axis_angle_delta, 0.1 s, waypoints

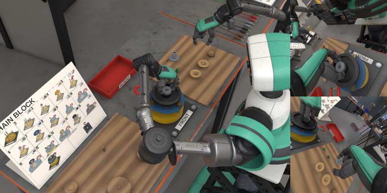R 423 -223 1089, 1 0 -100, 86 50 1, 23, tips 15 20 124, 16 73 126, 6 43 75, -10 40 66, -21 39 60. L 429 67 1040, 1 0 -100, 46 89 1, 38, tips 15 -21 124, 24 -74 125, 6 -74 125, -10 -40 66, -21 -39 59. Base. Camera 23 837 2048, 35 -53 -77, -83 -56 0

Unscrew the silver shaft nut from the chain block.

right position: 0.0 0.0 0.0; rotation: 0.81 0.54 0.25 0.1; gripper: 2.3; thumb: 0.0 0.0 0.1; index: 0.0 0.0 0.0; middle: 0.0 0.0 0.0; ring: 0.0 0.0 0.1; little: 0.0 0.0 0.0
left position: -0.1 -0.1 -0.2; rotation: 0.01 0.02 -1.00 27.5; gripper: 4.4; thumb: -0.1 0.3 0.0; index: 0.0 -0.2 0.1; middle: 0.0 -0.1 0.0; ring: 0.0 0.0 0.0; little: 0.0 0.0 0.0
base: 0.0 0.0 0.0
